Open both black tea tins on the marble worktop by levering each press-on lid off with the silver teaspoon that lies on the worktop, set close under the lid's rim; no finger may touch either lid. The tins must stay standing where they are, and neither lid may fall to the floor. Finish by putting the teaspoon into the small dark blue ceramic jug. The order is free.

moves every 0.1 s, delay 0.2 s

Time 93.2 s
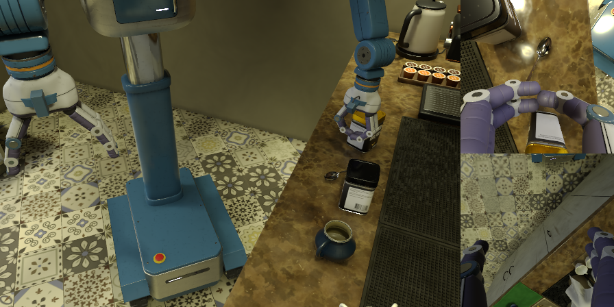C539 R434593368500600500594500534126t500425646i512574647m488574647e405509446 L582654463495599490421502562000t500509628i512495630m488495630e562533520

hold
hold
L498498507
L497506505502505499500t500501500i500499500m500499500
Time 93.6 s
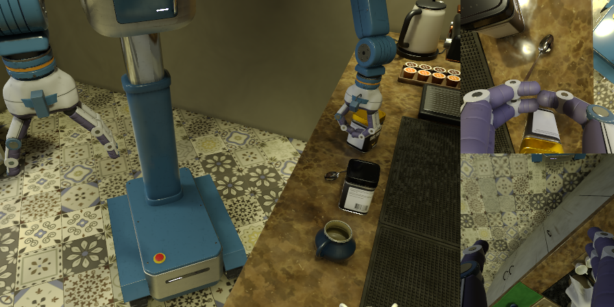C539 R434594368500600500594500534126t500425646i512574647m488574647e405509446 L582654463496600491421502561000t500509628i512495630m488495630e562533520

L495515503503512498500t500506501i500492501m500492501
L492525500503518497500t500512502i500486501m500486501
L490530499504521496500t500512502i500485501m500485501
L490531499504521496500t500509501i500490500
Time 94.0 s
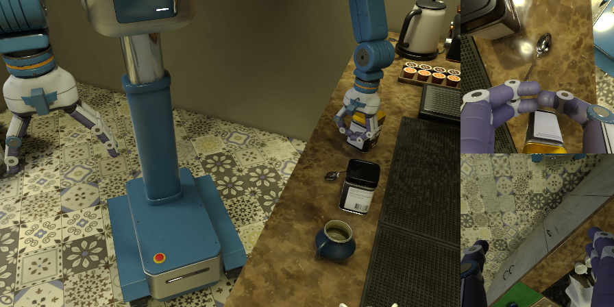C539 R434593368500600500594500534126t500425646i512574647m488574647e405509446 L581659462496600494429502570003t500511629i512492630m488492630e559536511

L491528499504520497500t500504500
L494516502502512498500
L497504504
hold
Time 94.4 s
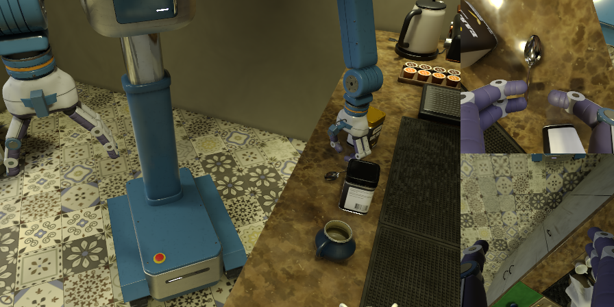C539 R434593367500600500594500534126t500425646i512574647m488574647e405509446 L577673460500600500453500588025t500522630i512480631m488479631e554543498

hold
hold
hold
L503502502501501502500
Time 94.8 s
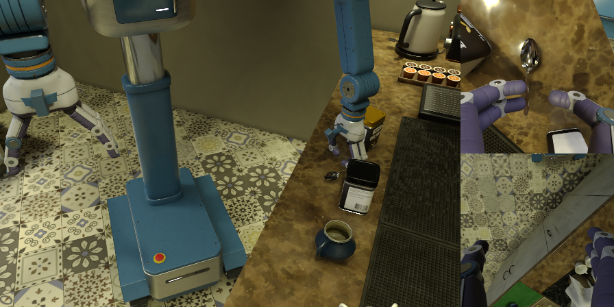C539 R434593368500600500594500534126t500425646i512574647m488574647e405509446 L577673460500600500453500588026t500522630i512479631m488479631e554543499

L504508499500502505500
L504513497499503507500
L504515496498503507500
L503514498
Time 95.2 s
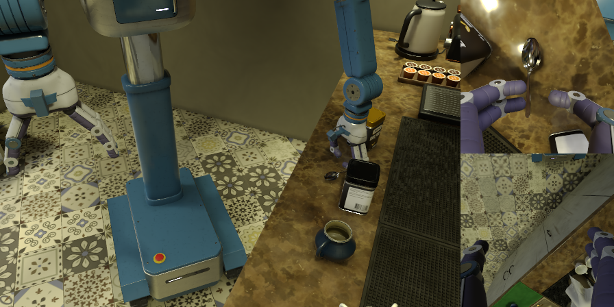C539 R434593368500600500594500534126t500425646i512574647m488574647e405509446 L578676459495600500455498589026t500522630i512479631m488479631e554549496

L501512501499501502500
L500509503
L500506504
hold
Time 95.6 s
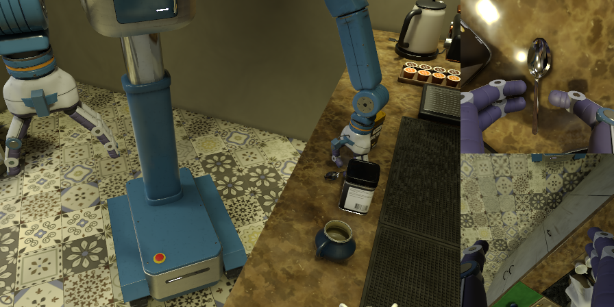C539 R434593368500600500594500534126t500425646i512574647m488574647e405509446 L579683457488599499458496591026t500522630i512479631m488479631e553557494

hold
L500499504
hold
Lt500494499i500505500m500505500
Lt500494500
Li500505500
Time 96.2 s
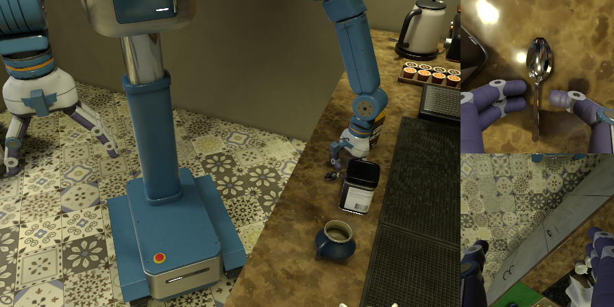C539 R434593368500600500594500534126t500425646i512574647m488574647e405509446 L579684457488599498458497591024t500521630i512480631m488480630e552557494

Lt500497500i500505500m500504501
Lt500498500i500505500m500504501
Lt500497500i500505500m500504501
Lt500497500i500505500m500505500
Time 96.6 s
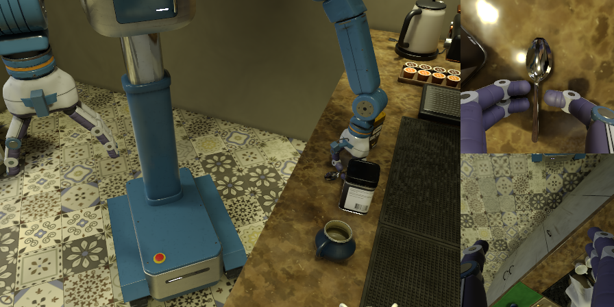C539 R434593368500600500594500534126t500425646i512574647m488574647e405509446 L579684457488599498458497591014t500516630i512485631m488484630e552557494

Lt500496500i500505500m500500501
Lt500496500i500505500m500499500
Lt500496500i500505500m500498500
Lt500496500i500504500
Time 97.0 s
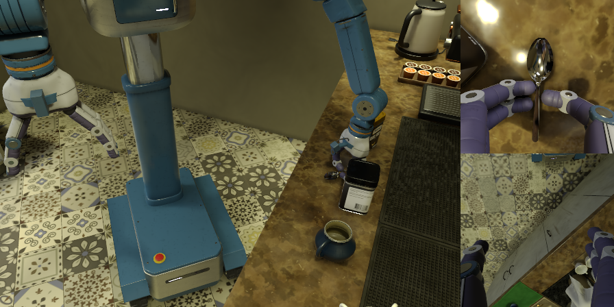C539 R434593368500600500594500534126t500425646i512574647m488574647e405509446 L579684457488599498458497591006t500512630i512491631m488488630e552557494

Lt500500499i500501499m500502500
Lt500500498
hold
Lt500498499i500502499m500503500
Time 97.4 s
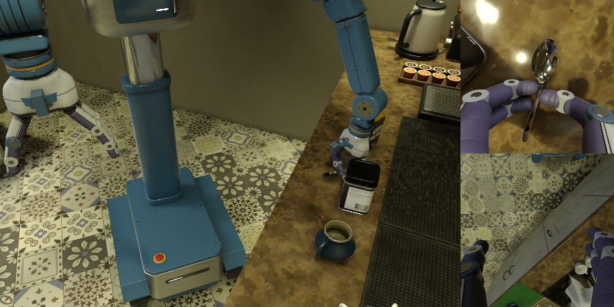C539 R434593368500600500594500534126t500425646i512574647m488574647e405509446 L579684457488599498458497591004t500511630i512493631m488487630e552557494

Lm500502500
hold
Lt500498499
L501497504
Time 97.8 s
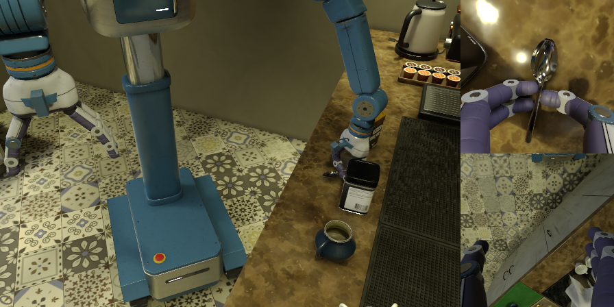C539 R434593368500600500594500534126t500425646i512574647m488574647e405509446 L579684457488599498458497591003t500511630i512493631m488489630e552557494

L501496504
L501494503
L500494503
L500494504
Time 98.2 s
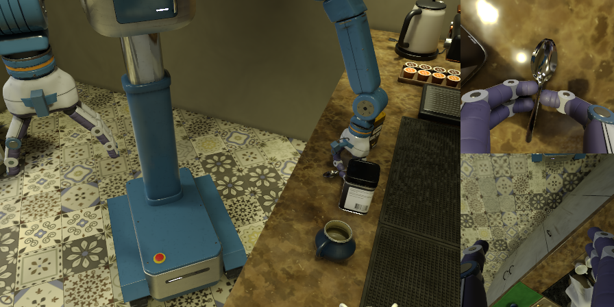C539 R434593368500600500594500534126t500425646i512574647m488574647e405509446 L579684457488599498458497591003t500511629i512493631m488489630e553557494

L500494504
hold
hold
hold
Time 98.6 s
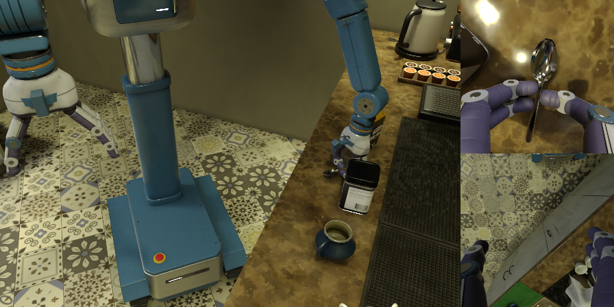C539 R434593368500600500594500534126t500425646i512574647m488574647e405509446 L579682457488599498458497591003t500511629i512493631m488489630e553555495

L500493504
L500487504
L501484506
L501483509501499499500
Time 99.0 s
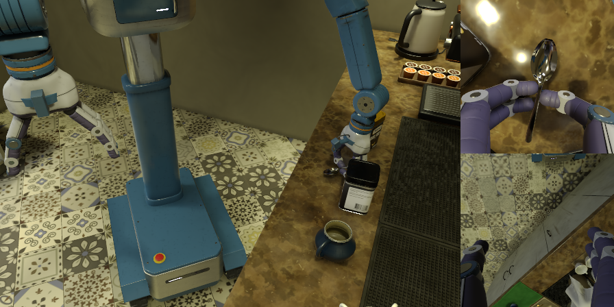C539 R434593368500600500594500534126t500425646i512574647m488574647e405509446 L579680457488599498458497591003t500511629i512493631m488489630e553553495

L502480510501495499500
L503476509501491499500
L504469509501488499500
L504463511501485499500
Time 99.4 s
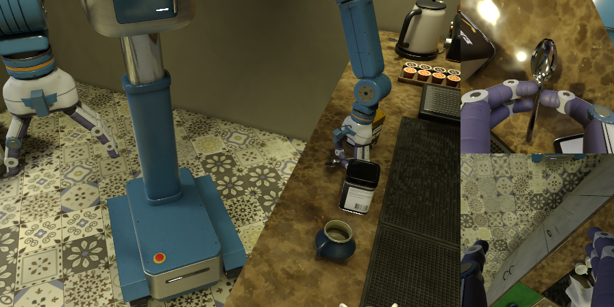C539 R434593368500600500594500534126t500425646i512574647m488574647e405509446 L579673459489599498453497588003t500511629i512493631m488489630e556546500

L504461513501481499500
L504464514502478499500
L506470516502475499500
L507479518502473499500
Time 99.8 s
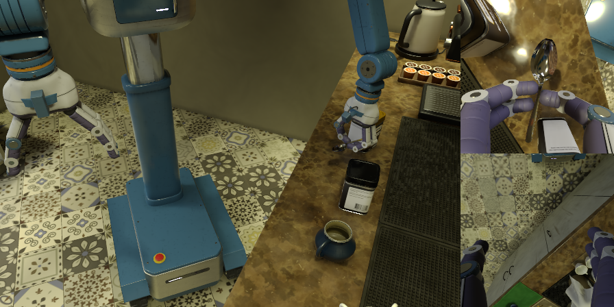C539 R434593368500600500594500534126t500425646i512574647m488574647e405509446 L581657462491599495429497570003t500511629i512493631m488489630e559535512

L507484519502470498500
L506485519502470498500
L506485519502470498500
L506486520502470499500
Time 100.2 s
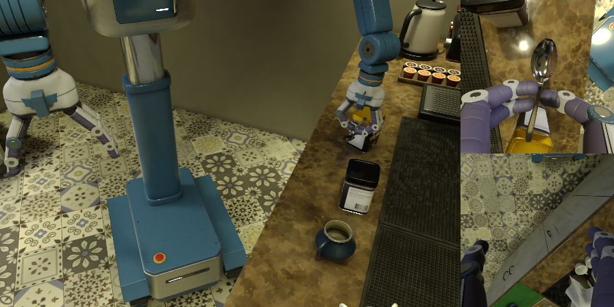C539 R434594368500600500594500534126t500425646i512574647m488574647e405509446 L584651466495600493408498540003t500511629i512493631m488489630e563532524

L506487521502470499500
L507488522502470498500
L508492524502470498500
L509496527502470499500
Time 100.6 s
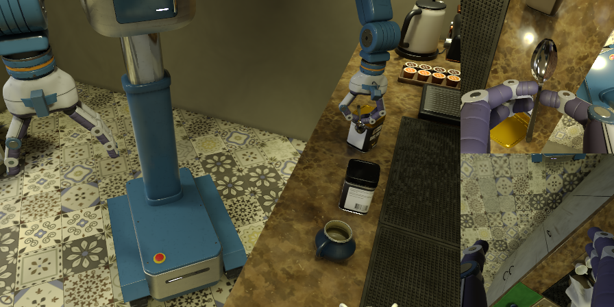C539 R434594368500600500594500534126t500425646i512574647m488574647e405509446 L588647471500600494400500498003t500511629i512493631m488489630e565533536

L510498529502470499500
L511499529502470498500
L511499530502471498500
L510499530502471499500
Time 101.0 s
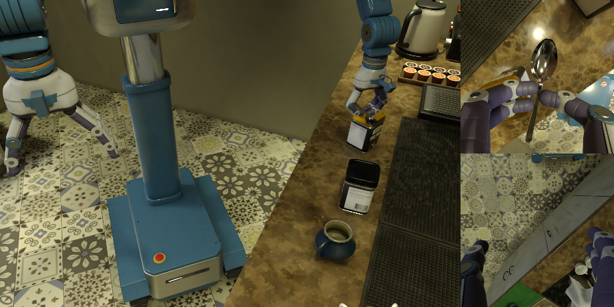C539 R434594368500600500594500534126t500425646i512574647m488574647e405509446 L593647479504600496410502456003t500511629i512493631m488489630e568539547

L509498528502474499500
L507497526502479499500
L502496520501488499500
hold
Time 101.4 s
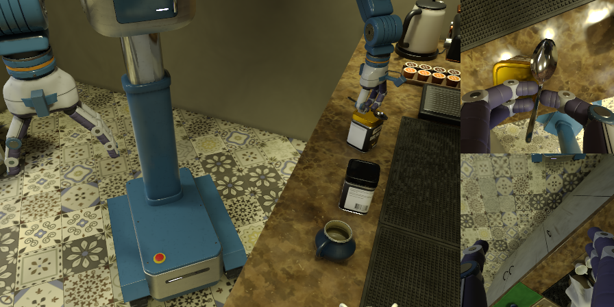C539 R434594368500600500594500534126t500425646i512574647m488574647e405509446 L598649487506600500432505427003t500511629i512493631m488489630e568546555

L497494512501499500500
hold
hold
hold
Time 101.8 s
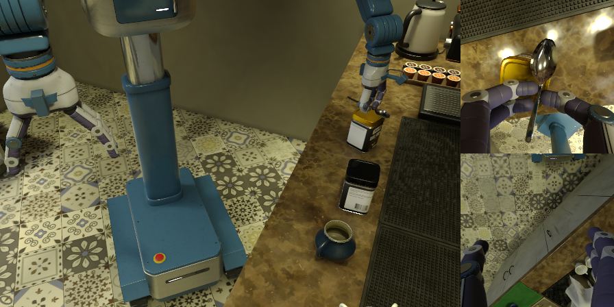C539 R434594368500600500594500534126t500425646i512574647m488574647e405509446 L598649487507600501435505424003t500511629i512493631m488489630e568546555

hold
L497494513
L496494513t500499500m500502499
L496494513
hold
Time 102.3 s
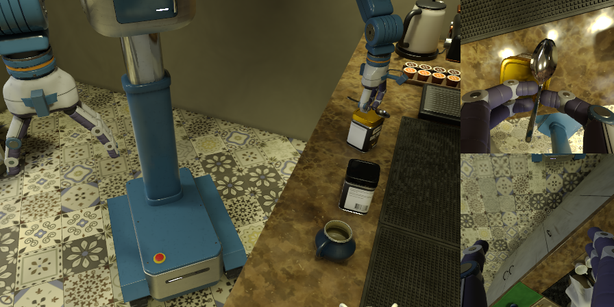C539 R434593368500600500594500534126t500425646i512574647m488574647e405509446 L598649487507600501435505424003t500511629i512493631m488489630e568547556

hold
L497497512
L498499512
L498501511500500500500
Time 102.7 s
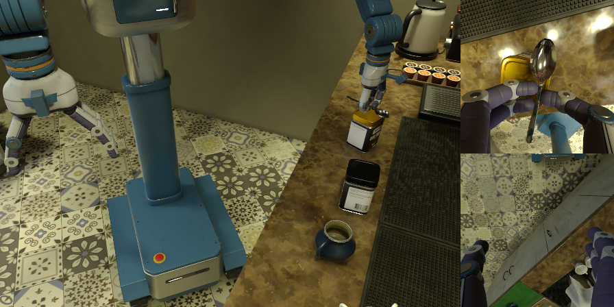C539 R434593368500600500594500534126t500425646i512574647m488574647e405509446 L598649488507600501435505424003t500511630i512493631m488489630e568547556

L499502510
L499503510499500500500
L499503509
L498500510
